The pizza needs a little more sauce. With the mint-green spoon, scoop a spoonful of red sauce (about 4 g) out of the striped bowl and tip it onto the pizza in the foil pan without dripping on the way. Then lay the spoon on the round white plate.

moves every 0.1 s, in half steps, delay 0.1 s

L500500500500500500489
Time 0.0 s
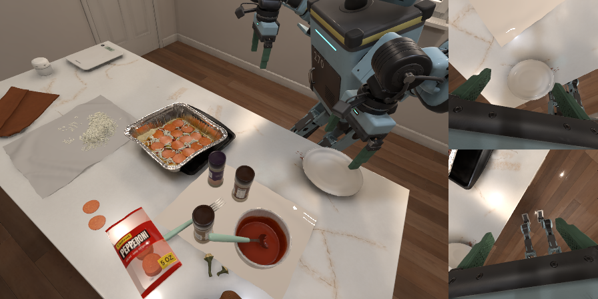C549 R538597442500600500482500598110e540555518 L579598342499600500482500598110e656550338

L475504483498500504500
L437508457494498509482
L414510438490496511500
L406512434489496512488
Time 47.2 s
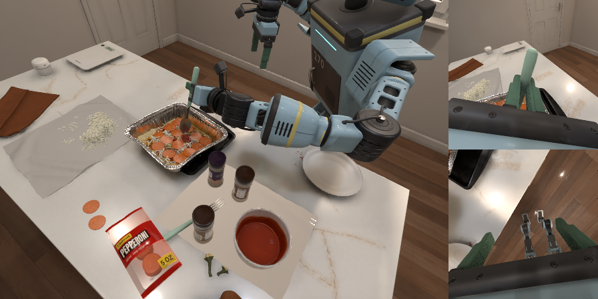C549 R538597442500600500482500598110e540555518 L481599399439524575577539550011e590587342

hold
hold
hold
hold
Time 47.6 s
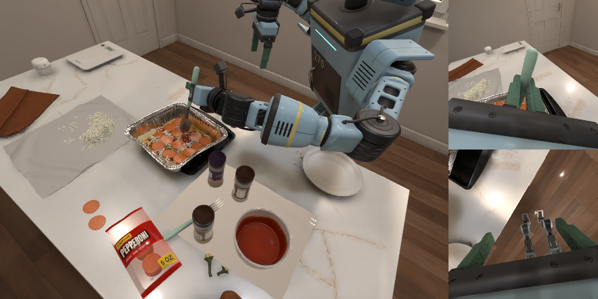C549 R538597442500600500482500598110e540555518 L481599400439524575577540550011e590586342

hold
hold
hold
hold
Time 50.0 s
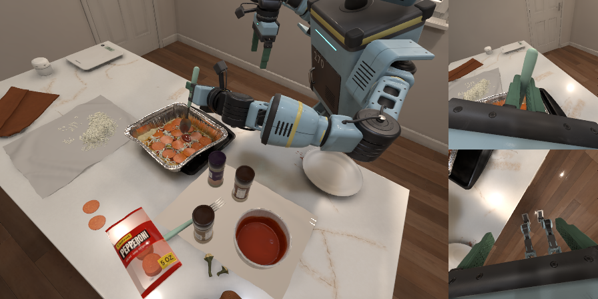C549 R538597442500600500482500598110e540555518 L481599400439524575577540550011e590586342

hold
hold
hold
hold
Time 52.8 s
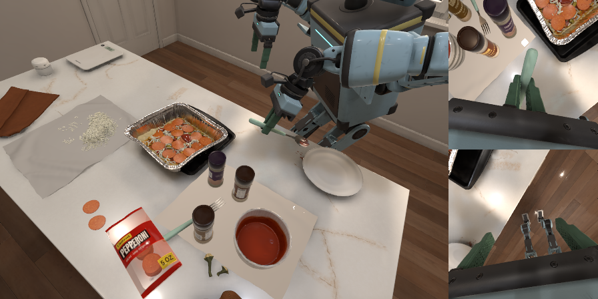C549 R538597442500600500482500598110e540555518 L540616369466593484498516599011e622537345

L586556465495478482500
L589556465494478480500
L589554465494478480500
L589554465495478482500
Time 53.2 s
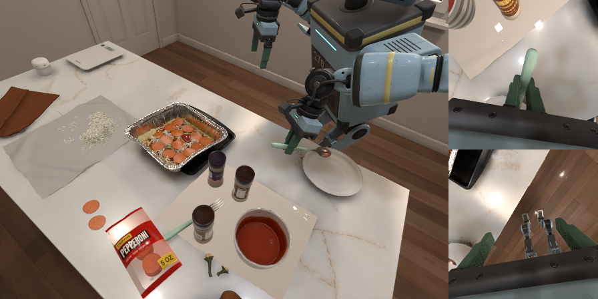C549 R538597442500600500482500598110e540555518 L559628360483596476484521597011e629541341

L585554466495480482500
L557536478499486487500
L522512493498494494500
hold
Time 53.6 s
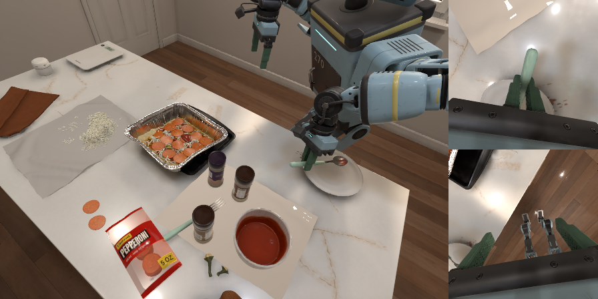C549 R538597442500600500482500598110e540555518 L574637354496596473475525593011e634545338

hold
hold
hold
L500500500
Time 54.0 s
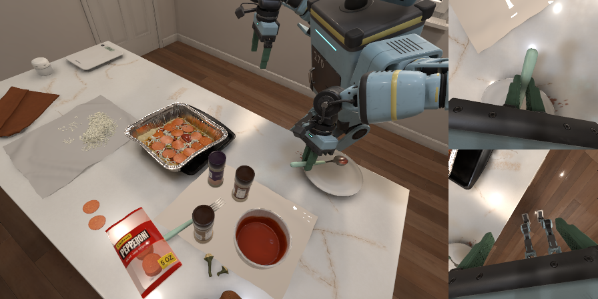C549 R538597442500600500482500598110e540555518 L574637355497596472475526593011e634544338

L500500500
hold
hold
hold
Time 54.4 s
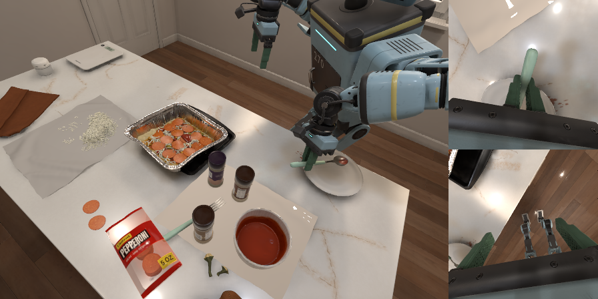C549 R538597442500600500482500598110e540555518 L574637354496596472475526593011e634544338

hold
hold
hold
hold
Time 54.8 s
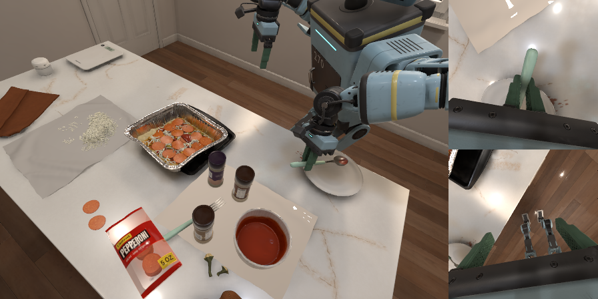C549 R538597442500600500482500598110e540555518 L574637354496596472475526593011e634544338

hold
hold
hold
hold
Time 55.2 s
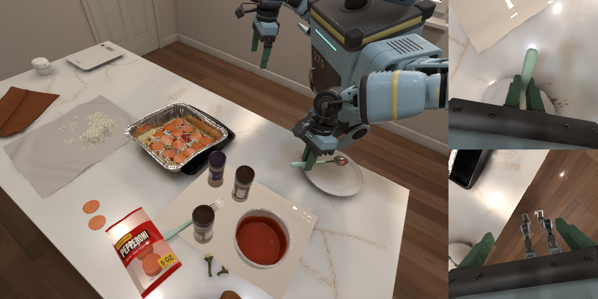C549 R538597442500600500482500598110e540555518 L574637354496596472475526593011e634544338

hold
hold
hold
hold
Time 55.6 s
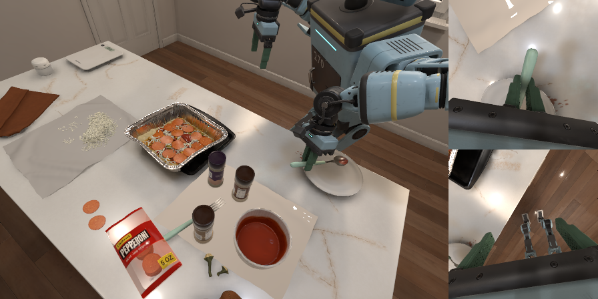C549 R538597442500600500482500598110e540555518 L574637354496596472475526593011e634544338

hold
hold
hold
hold
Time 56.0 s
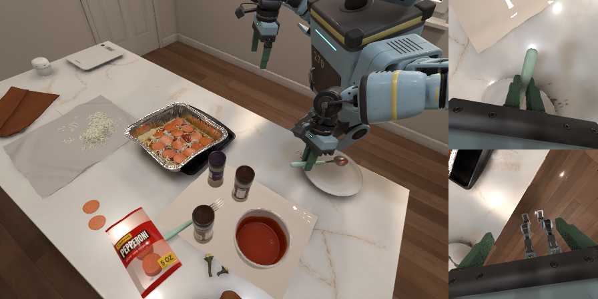C549 R538597442500600500482500598110e540555518 L574637354496596472475526593011e634544338

hold
hold
hold
hold
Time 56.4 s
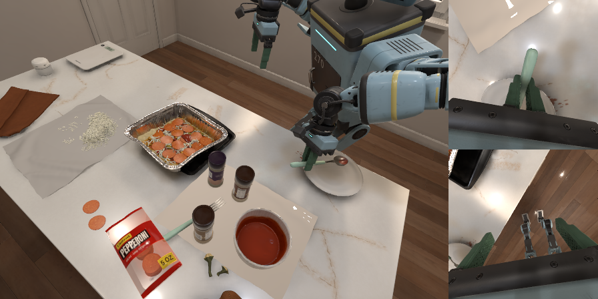C549 R538597442500600500482500598110e540555518 L574637354496596472475526593011e634544338

hold
hold
hold
L500524500
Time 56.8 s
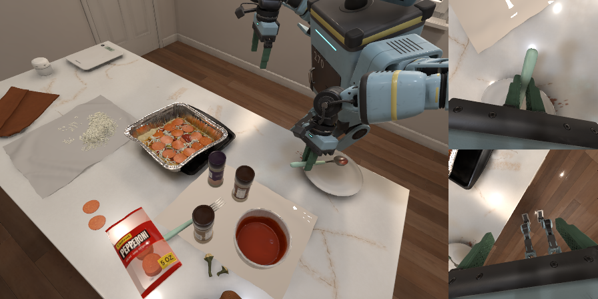C549 R538597442500600500482500598110e540555518 L574637354496596472475526593011e634544338

L500546500
L500542500
L500528500
L500522500
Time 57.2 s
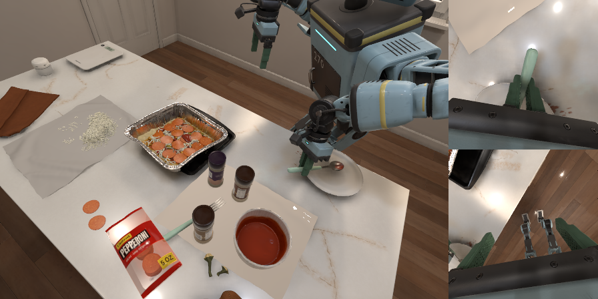C549 R538597442500600500482500598110e540555518 L574645354497596473475526593011e630548337

L500520500
L500514500
hold
hold
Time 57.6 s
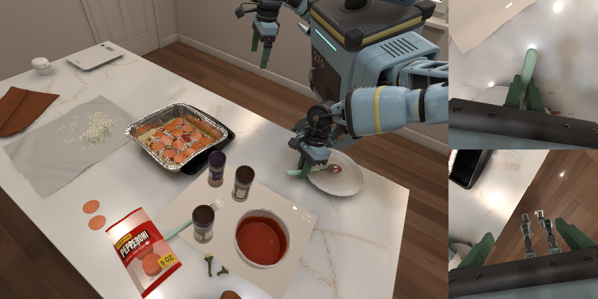C549 R538597442500600500482500598110e540555518 L574649354497596472475526593011e628550336

hold
L500502500500500500515
hold
hold
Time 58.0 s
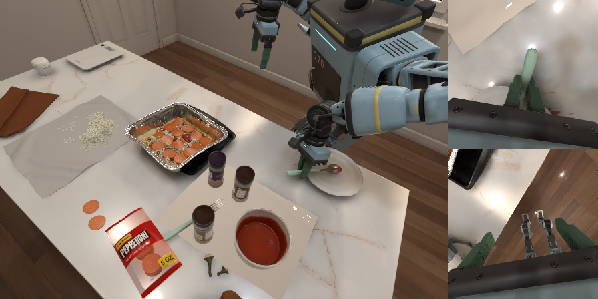C549 R538597442500600500482500598110e540555518 L574649354497596472475526593018e628550336

hold
L499488503
L501466509
L498448508500500500510
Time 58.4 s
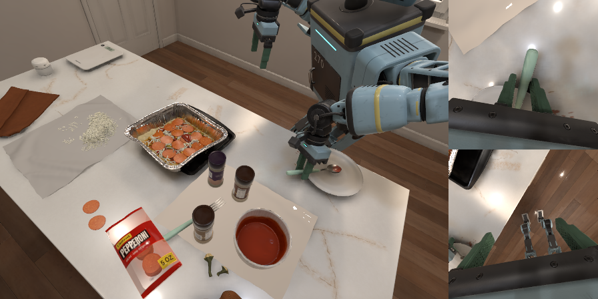C549 R538597442500600500482500598110e540555518 L574647355497596473475526593026e628549336

L496436500
L493426493502500499512
L489420486
L487418482500500500512
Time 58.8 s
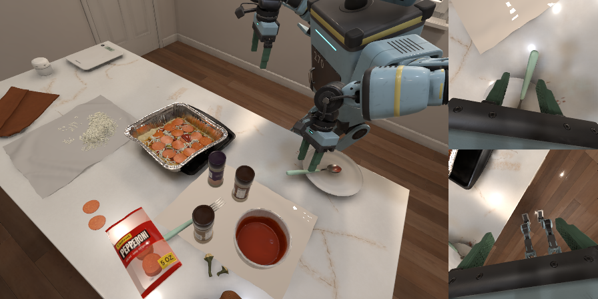C549 R538597442500600500482500598110e540555518 L573632355497596473475525593048e635543339

L487416482
L490436488
L495470496
L499494498
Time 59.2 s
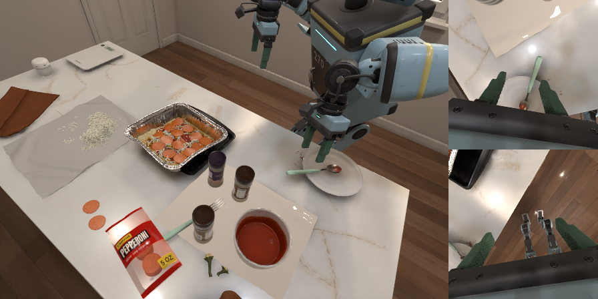C549 R538596442500600500482500598110e540555518 L570617352496596473475525593060e641539342

hold
hold
hold
hold
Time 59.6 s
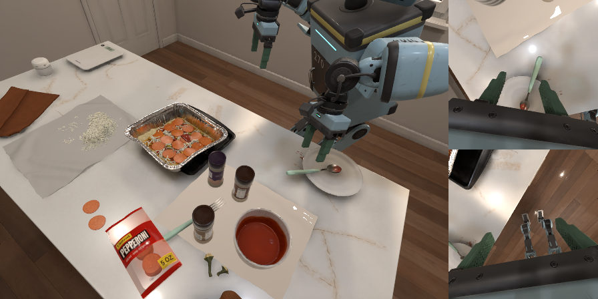C549 R538597442500600500482500598110e540555518 L570616351496596473475526593060e641539342

hold
hold
hold
hold
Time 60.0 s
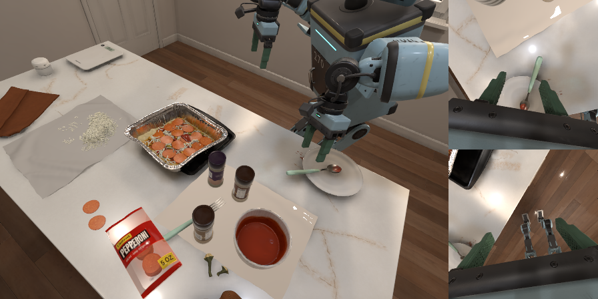C549 R538597442500600500482500598110e540555518 L570616351496596473475526593060e641539342

hold
hold
hold
hold
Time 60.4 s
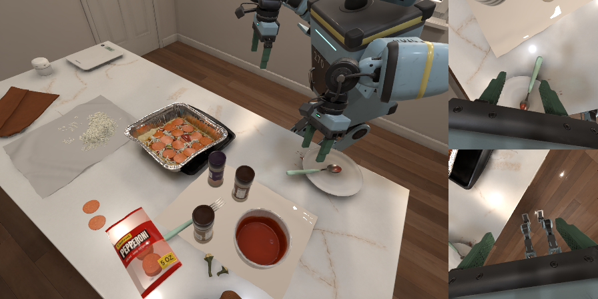C549 R538597442500600500482500598110e540555518 L570616351496596473475526593060e641539342

hold
hold
hold
hold
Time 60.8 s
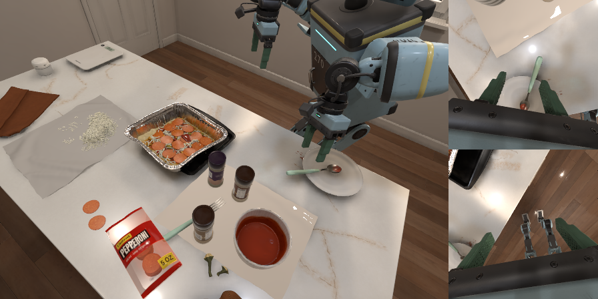C549 R538597442500600500482500598110e540555518 L570616351496596473475526593060e641539342

hold
hold
hold
hold
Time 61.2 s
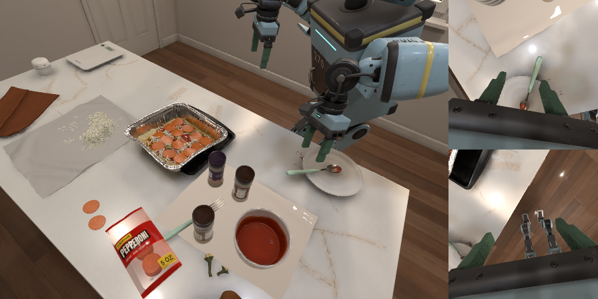C549 R538597442500600500482500598110e540555518 L570616351496596473475526593060e641539342

done
